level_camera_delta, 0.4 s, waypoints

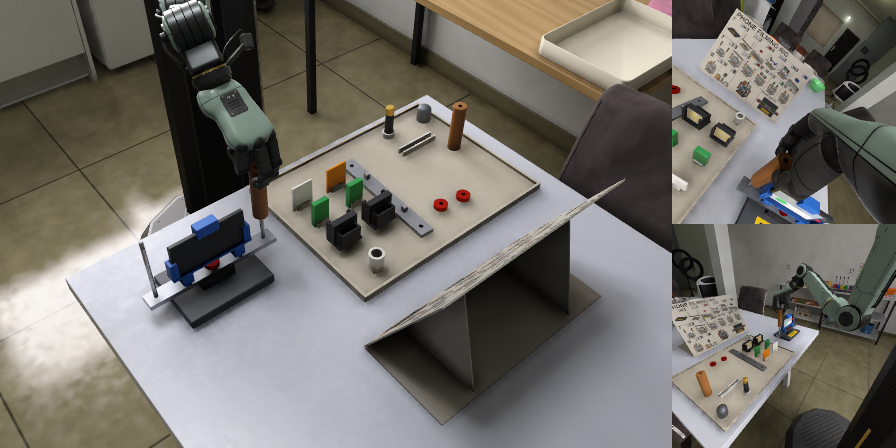R -136 798 916, 1 100 -1, 63 -1 -78, 20, tips 19 37 148, 30 78 150, 8 76 149, -14 52 67. Base. Camera 1778, 0 71 70, 100 -1 0

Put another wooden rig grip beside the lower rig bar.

R500552502500500500486t501515496i499493498m500494498r500500500 B500500500
